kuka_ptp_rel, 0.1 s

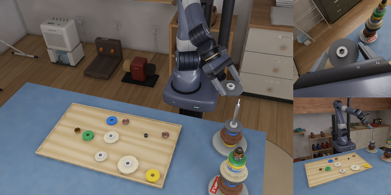R joints -23 -9 109 38 51 121, 347 235 319, 30 64 -71, 91 -43 0, 92. Torso joints 468. Base. Camera 1192 248 1017, -67 -29 -68, -34 94 -6

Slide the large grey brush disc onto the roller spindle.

PTP_REL {A1 -1.53, A2 1.96, A3 -0.14, A4 0.39, A5 -2.26, A6 -0.13}
GRIP(82.3)
